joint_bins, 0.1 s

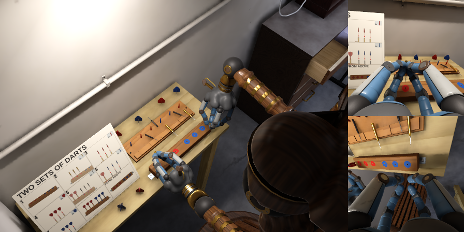R joints -1 -3 3 100 23 -103 144, 487 -151 109, -10 37 -92, -79 -59 -15, 22, tips 0 -21 179, 20 0 179, 0 20 179, -20 0 179. L joints 0 -28 -10 88 9 24 125, 520 139 128, 99 -9 -10, 1 -67 74, 1, tips 0 11 179, 11 0 180, 1 -10 179, -11 1 179. Torso joints 711. Base. Camera 46 575 1431, 37 -40 -84, -70 -71 3

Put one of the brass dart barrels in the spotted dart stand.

128 128 128 128 128 128 128 28 128 128 128 128 128 128 128 128 128 128 128 128 130 131 126 117 128 144 125 0 128 128 128 128 128 128 128 128 128 128 128 128 128 128 128 128
